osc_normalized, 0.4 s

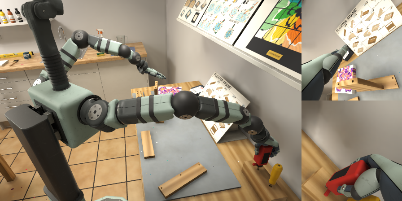R 466 -718 176, 0 1 -100, 70 -72 0, 35, tips 13 14 105, 20 62 105, 3 62 105, -11 60 102. L 554 -75 304, -1 0 -100, -90 44 1, 25, tips 47 -87 63, 23 -120 81, 4 -129 86, -15 -122 82. Base. Camera -250 -708 816, 66 54 -53, 60 -80 -7

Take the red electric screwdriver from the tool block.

[0.001, -0.004, 0.049, 0.000, 0.000, 0.000, 0.50, 0.000, 0.000, 0.000, 0.000, 0.000, 0.000, 0.000, 0.000, 0.000, 0.000, 0.000, 0.000, 0.000, 0.000, 0.000, 0.000, 0.000, 0.000, 0.38, 0.000, 0.000, 0.000, 0.000, 0.000, 0.000, 0.000, 0.000, 0.000, 0.000, 0.000, 0.000, 0.000, 0.000, 0.000]
